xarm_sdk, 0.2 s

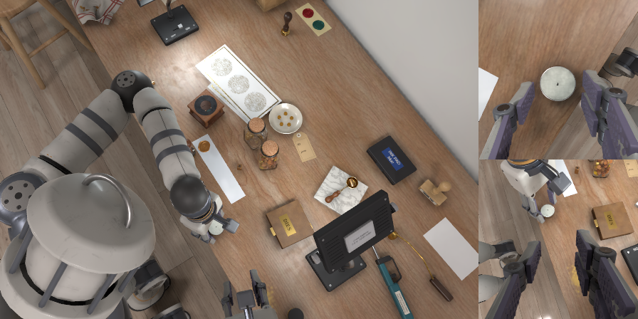R 302 -114 972, 20 55 -81, 94 -34 0, 38. L 321 45 786, 7 -12 -99, -87 -50 0, 52. Camera 291 -118 1707, 17 27 -95, 85 -53 0
right.set_servo_cartesian([302.4, -114.3, 971.8, -179.8, -36.1, 69.9])
right.set_gripper_position(269)
left.set_servo_cartesian([320.9, 45.1, 786.1, -179.9, -7.9, -60.0])
left.set_gripper_position(368)

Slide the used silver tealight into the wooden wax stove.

right.set_servo_cartesian([302.5, -114.1, 971.7, -179.8, -36.2, 69.8])
left.set_servo_cartesian([320.8, 45.0, 786.1, -180.0, -7.9, -60.0])
left.set_gripper_position(248)
